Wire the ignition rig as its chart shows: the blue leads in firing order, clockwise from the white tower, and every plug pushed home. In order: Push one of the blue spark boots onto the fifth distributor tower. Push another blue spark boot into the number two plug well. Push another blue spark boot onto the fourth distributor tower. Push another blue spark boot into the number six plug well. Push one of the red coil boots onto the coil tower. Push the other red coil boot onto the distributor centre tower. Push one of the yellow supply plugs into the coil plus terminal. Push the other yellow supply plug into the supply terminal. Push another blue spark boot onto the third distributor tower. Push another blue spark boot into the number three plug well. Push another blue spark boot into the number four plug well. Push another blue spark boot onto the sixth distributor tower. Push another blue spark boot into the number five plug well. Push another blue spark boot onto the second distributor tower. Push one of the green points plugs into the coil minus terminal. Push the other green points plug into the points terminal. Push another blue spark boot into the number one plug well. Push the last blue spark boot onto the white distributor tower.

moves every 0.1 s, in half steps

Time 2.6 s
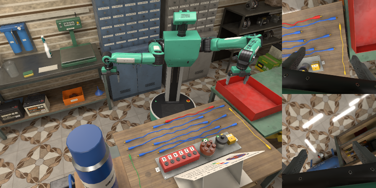C541 R432722549499600500600501498110e525676558 L660704509500600500600500499110e712662585

R500498502500500500460 L500498502
R503480503500500500460
R506450507500500500460
R513420511500500500460
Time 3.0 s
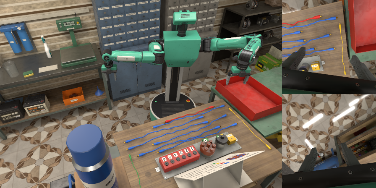C541 R433715550499600500600501498048e525674558 L660704509500600500600500499110e711662585

R520402518500500500460
R528396524500500500480
R535396529e527430529
R537402535e531420536
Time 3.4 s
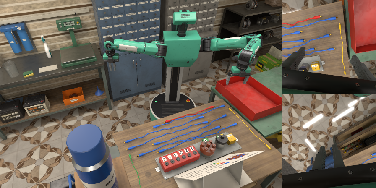C541 R439694554499600500600501498017e529662563 L660704509500600500600500499110e711662585

R534410540500500498500e526436533
R528426543e522446532
R520446545e520446534
R512468536e514462526
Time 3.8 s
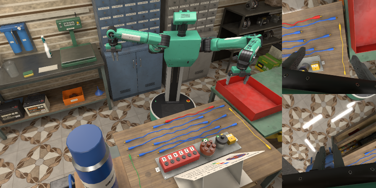C541 R445680563500600500600500498017e535648570 L660704509500600500600500499110e711662585

R504486520
hold
hold
hold
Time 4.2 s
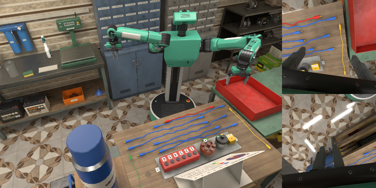C541 R445679564500600500600500498017e535646572 L660704509500600500600500499110e711662585

L499498504
hold
R499498506
hold
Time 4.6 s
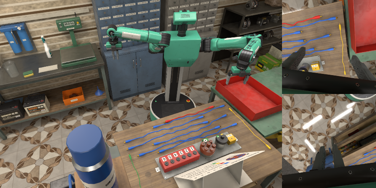C541 R445679565500600500600500498017e535646572 L660704509500600500600500499110e711662585

hold
R498498502
hold
L498496502
R498492502e500496498 L498490502e497494495
R498480502e500484498 L498478502e497482497
R499466504e500470498 L498466502e497468497
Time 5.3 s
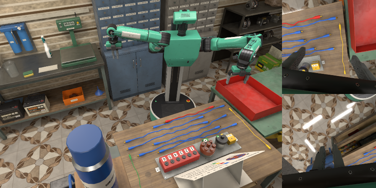C541 R445677564500600500600500498017e535644572 L660702509500600500600500499110e711660585

R501454504e498462498 L499454504e495460497
R500446502e498458500 L501446504e495456495
R498448502e498458498 L500448502e495458495
R498454502e498460498 L498454502e495458495
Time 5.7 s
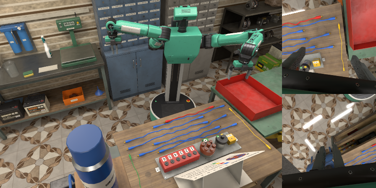C541 R445667565500600500600500498017e535635572 L660692509500600500600500499110e711651585

R498460502e500462498 L498456502e495460495
R498462502e499464496 L498458502e497462495
R498458502e499462496 L500456502e497460495
R498456502e500460498 L500456502e497458497
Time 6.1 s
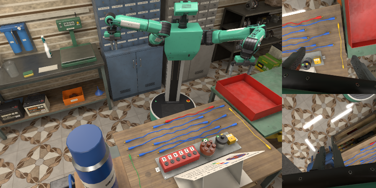C541 R445658565500600500600500498017e535626572 L660683509500600500600500499110e711642585

R499456504e500460498 L498456502e495458497
R499458504e500462498 L499456504e495460495
R500458502e500462498 L498456502e497462495
R500458502e500462498 L498458502e497460495
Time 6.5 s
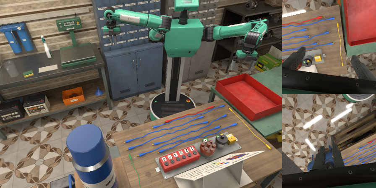C541 R445649565500600500600500498017e535617572 L660674509500600500600500499110e711633585

R500464502e501464496 L498464502e497462495
R498476502e501472494 L501476504e499468496
L500490502
hold
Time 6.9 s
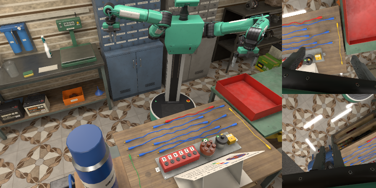C541 R445644565500600500600500498017e535610572 L660669509500600500600500499110e712627585

L498498502
hold
hold
hold
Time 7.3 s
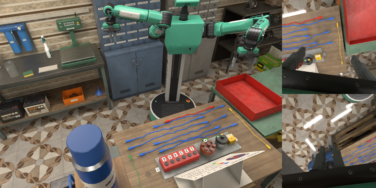C541 R445644564500600500600500498017e535611572 L660669509500600500600500499110e712627585

B503496502
B507491505
B512484508
B516478510
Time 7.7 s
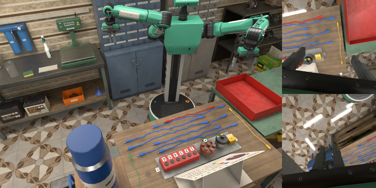C541 R444643562500600500600500499017e533611568 L660669508499600500600501500110e709627584

B521472513
B526467516
B530462519
B533457522
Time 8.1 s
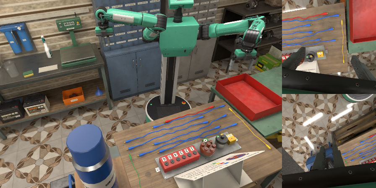C541 R434644543500600500600500504017e524611556 L652669500500600500600500505110e699627579

B536453524
B539449525
B541447526
B543445527
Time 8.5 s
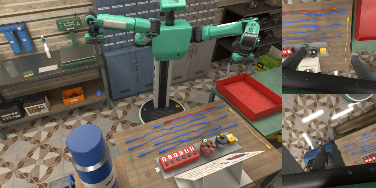C541 R423644516500600500599500511017e512611535 L643669489500600500599500512110e684627572

B544443528
B545442529
B545442529
R499498504 B545443528
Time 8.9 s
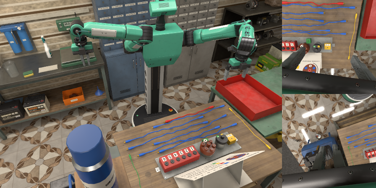C541 R412644484500600500598500520017e499611510 L634669476500600500598500521110e668627561

B544444528
B542446527
B540448525
B537451524
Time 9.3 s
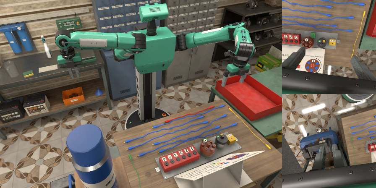C541 R404644453500600500596500527017e489611486 L626669462500600500596500528110e654627550

B534455522
B531460520
B527465517
B523470515
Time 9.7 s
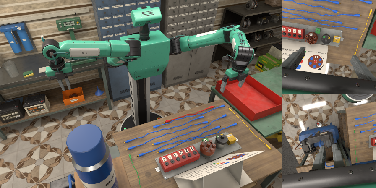C541 R400644429500600500594500533017e483611467 L621669451500600500594500534110e643627541

B518476512
B514482509
B509488506
hold
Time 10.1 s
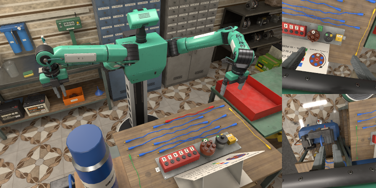C541 R399644417500600500593500536017e480610458 L619669446500600500593500537110e639627537

hold
hold
hold
hold
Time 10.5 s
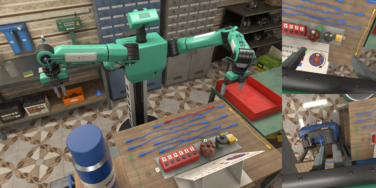C541 R399643418500600500593500536017e480610458 L619669447500600500593500537110e638627537

hold
hold
hold
hold
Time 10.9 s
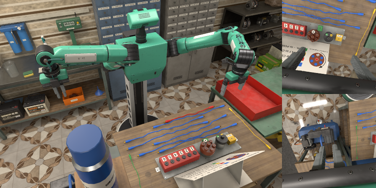C541 R399644417500600500593500536017e480611458 L619669446500600500593500537110e638627537

hold
hold
R480510527 L494498518504508501460
R460524556500502500500 L490502535511520504460
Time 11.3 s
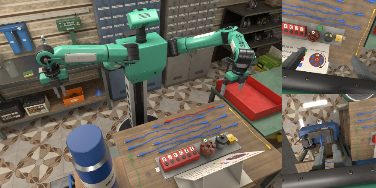C541 R398645419500600500593500536017e480610458 L619669448499600501594500535110e639627537

R443538581500508500500 L485526544519534504460
R436546590500510500500e482498492 L484554545524544505500
R436554590500514500500e475496489 L485574540526550504500
R440558589500516500500e470500486 L486580538527552500460
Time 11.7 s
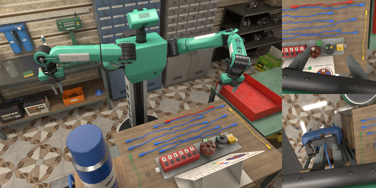C541 R387653435500600500595500531017e476609457 L616677455498599515599500510087e641632537

R441560591500516500500e465502481 L486588538526552498460
R441560591500516500500e456502479 L484594538524552497460
R441560593502516502500e450502479 L483600541523552493500
R444562595502516502500e444502480 L483606543523552491500
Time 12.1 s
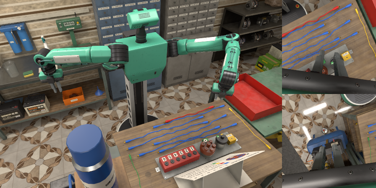C541 R374667456501600500598499518017e466609453 L613699464512594533594500467022e641638532

R447564592500516500500e436500480 L483608541522552489500e490532465
R450564594500514500500e428500482 L482612539522552487500e487534460
R450566594500514502500e420502483 L482614539519552485500e483538455
R451566593500516502500e413502487 L484614538517550484500e481542453
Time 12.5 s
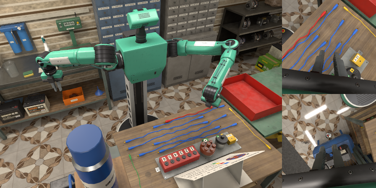C541 R363681476501600500600499507017e450608450 L610724472534586539575500434022e639646525

R454566595500516500500e404502491 L486612536514552482500e476544450
R456568594500516500500e397506497 L485610534514552482500e472548447
R456570594500516502500e392508504 L485610532511550483500e470554447
R457570592502516502500e389512509 L486610530507548484500e469558452
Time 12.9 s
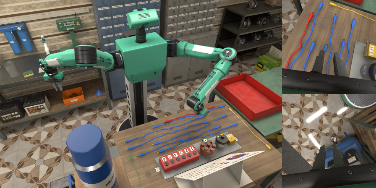C541 R354696495501600499600499495017e426608450 L607748479558576530546500411022e633655514

R461572591502514502500 L490602527503540487500e470558458
R463574590500512500500 L495590522502530491500e479558470
R468574585500510500500 L498576517502518498500
R472572576500508502500 L501558514500510500500e504564507
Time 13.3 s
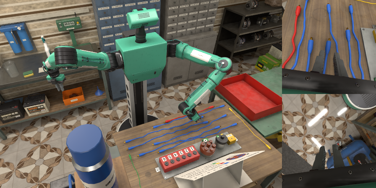C541 R346713514501600500599499486017e400612455 L605768484569571517524500403022e628668508

R478566558 L504532507
R485556542
R493532522
R498510509
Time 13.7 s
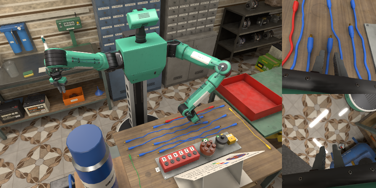C541 R342725523501600500599499484017e386617461 L605772484569571516522500402022e630673509

hold
hold
R501498504
hold
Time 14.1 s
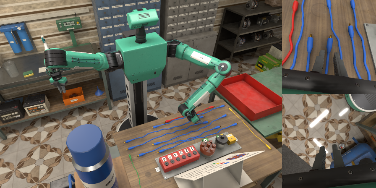C541 R343725523500600500599500484017e386617460 L606772484569571516522500402022e630673509

L501498504
L501496504
hold
hold
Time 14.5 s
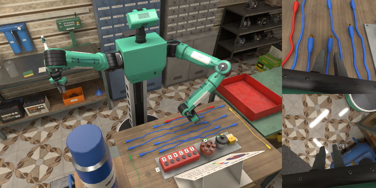C541 R343725523500600500599500484017e386617461 L605771484569571516522500402022e630673509

hold
L526506506e517508521
L550512511e532520542
L554520512e533522544
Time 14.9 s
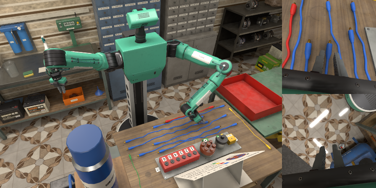C541 R342725523500600500599500484017e386617461 L612773486569571516522500403022e633674514

L541524511
L526524506
L513522505e507524515
L505516503e505528513
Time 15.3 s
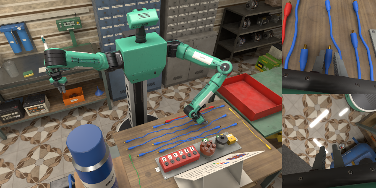C541 R342725523500600500599500484017e386617461 L617778487569571516522500403022e636679518

L503510503e502524510
L502508502
L500508502
hold
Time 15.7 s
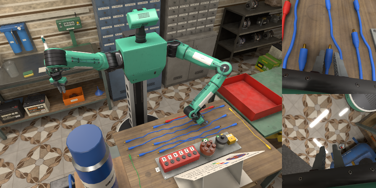C541 R342725523500600500599500484017e386617461 L617779487569570516522500402022e637682520

hold
L500506502500500502478
hold
hold
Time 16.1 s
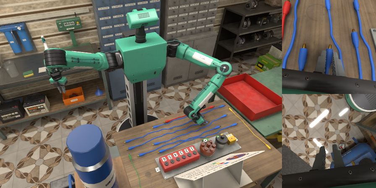C541 R342725523500600500599500484017e386617461 L617779486569570516522500403015e636682520

hold
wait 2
L494480491498500502500
L484454473497500507500
R500498502 L474430449494502520500
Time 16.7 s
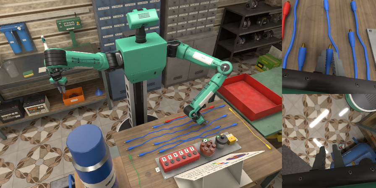C541 R343725523500600500599500484017e386617461 L616775484568572515522500403015e637679519

L466424430493504534500
L464430424490504547500
L466440424490504554500
L469446425488504556500
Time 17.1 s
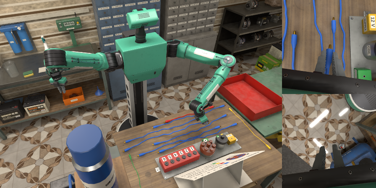C541 R342725523500600500599500484017e386617461 L608761468543590509520500402015e641671524

L470446421488504556500e513482522
L469450419489504558500
L471450416491504558500
L474456420490504556500
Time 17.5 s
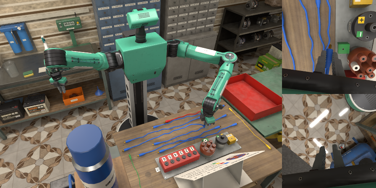C541 R343725523500600500599500484017e386617461 L602751453509600502517500401015e643669528

L475460419490504556500
L478466423491504558500
L481470426491504558500
L482476430492504557500
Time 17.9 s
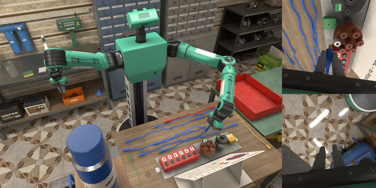C541 R343725523500600500599500484017e386617461 L597743435468595496514500401015e641676525

L484484432492504555500e466548459
L487496433495504548500
L490506437495502540500
L492526455497500523500
